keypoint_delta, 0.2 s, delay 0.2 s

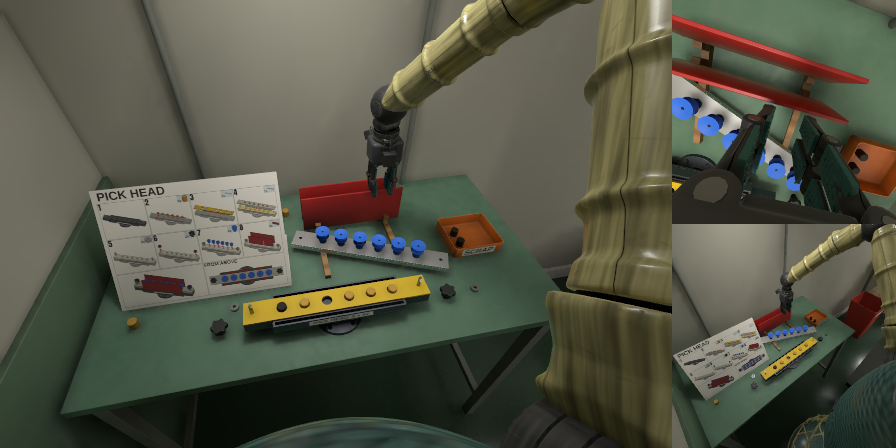R 123 554 725, 0 100 0, 98 0 19, 32. Base. Head -22 44. Camera 1574, 0 70 72, 100 0 0

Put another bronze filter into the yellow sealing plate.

R393487514493500499502501501 B500500500
